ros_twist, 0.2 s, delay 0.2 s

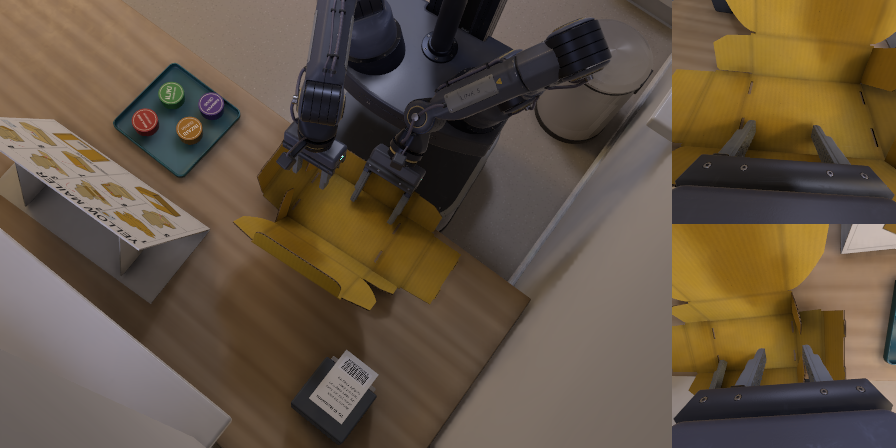R 511 -34 133, 17 5 -98, -3 -100 -5, 52. L 459 92 18, 72 -1 -69, -2 -100 0, 80. Base. Camera 1006 247 1513, -30 -13 -95, -53 85 5

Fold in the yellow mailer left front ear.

right_twist: {linear: {x: 0.003, y: 0.022, z: -0.228}, angular: {x: -0.08, y: 0.04, z: 0.00}}
right_gripper: {position: 0.058}
left_twist: {linear: {x: 0.000, y: 0.000, z: 0.000}, angular: {x: 0.00, y: 0.00, z: 0.00}}
left_gripper: {position: 0.080}
cmd_vel: {linear: {x: 0.000, y: 0.000}, angular: {z: 0.00}}
